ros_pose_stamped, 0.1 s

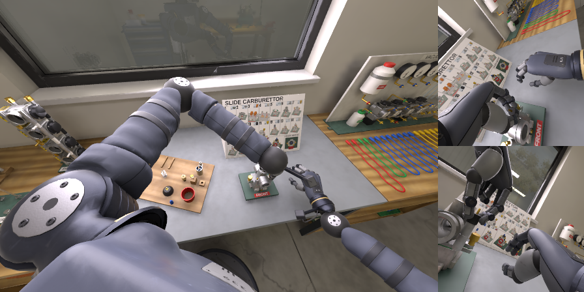R 566 -48 73, 50 51 -70, 63 34 70, 23, tips 15 28 124, 24 66 125, 6 66 126, -10 40 66, -21 39 60. L 486 23 127, 0 1 -100, -100 9 0, 10, tips 16 -35 124, 24 -60 125, 6 -60 125, -10 -40 62, -21 -40 56. Base. Head 32 48. Camera 117 43 631, 56 36 -74, 54 -84 0
right_pose: {position: {x: 0.5660, y: -0.0477, z: 0.0727}, orientation: {x: 0.439, y: 0.811, z: 0.372, w: 0.108}}
right_gripper: {position: 0.0230}
right_thumb: {thumb_x: 0.0147, thumb_y: 0.0278, thumb_z: 0.1241}
right_index: {index_x: 0.0237, index_y: 0.0657, index_z: 0.1251}
right_middle: {middle_x: 0.0060, middle_y: 0.0659, middle_z: 0.1257}
right_ring: {ring_x: -0.0102, ring_y: 0.0403, ring_z: 0.0661}
right_little: {little_x: -0.0212, little_y: 0.0391, little_z: 0.0595}
left_pose: {position: {x: 0.4858, y: 0.0229, z: 0.1273}, orientation: {x: -0.673, y: 0.739, z: 0.003, w: 0.001}}
left_gripper: {position: 0.0102}
left_thumb: {thumb_x: 0.0164, thumb_y: -0.0347, thumb_z: 0.1240}
left_index: {index_x: 0.0238, index_y: -0.0596, index_z: 0.1248}
left_middle: {middle_x: 0.0059, middle_y: -0.0603, middle_z: 0.1247}
left_ring: {ring_x: -0.0096, ring_y: -0.0401, ring_z: 0.0622}
left_little: {little_x: -0.0209, little_y: -0.0397, little_z: 0.0560}
base: {forward: 0.0000, left: 0.0000, turn_left: 0.000}
head: {pan: 0.566, tilt: 0.838}

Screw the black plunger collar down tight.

right_pose: {position: {x: 0.5661, y: -0.0478, z: 0.0726}, orientation: {x: 0.439, y: 0.811, z: 0.372, w: 0.107}}
right_thumb: {thumb_x: 0.0142, thumb_y: 0.0280, thumb_z: 0.1241}
right_index: {index_x: 0.0234, index_y: 0.0664, index_z: 0.1250}
right_middle: {middle_x: 0.0053, middle_y: 0.0663, middle_z: 0.1261}
right_ring: {ring_x: -0.0101, ring_y: 0.0403, ring_z: 0.0656}
right_little: {little_x: -0.0216, little_y: 0.0391, little_z: 0.0596}
left_pose: {position: {x: 0.4866, y: 0.0228, z: 0.1282}, orientation: {x: -0.512, y: 0.859, z: -0.001, w: -0.001}}
left_gripper: {position: 0.0000}
left_thumb: {thumb_x: 0.0164, thumb_y: -0.0532, thumb_z: 0.1170}
left_index: {index_x: 0.0219, index_y: -0.0507, index_z: 0.1217}
left_middle: {middle_x: 0.0058, middle_y: -0.0518, middle_z: 0.1207}
left_ring: {ring_x: -0.0096, ring_y: -0.0401, ring_z: 0.0592}
left_little: {little_x: -0.0207, little_y: -0.0401, little_z: 0.0546}
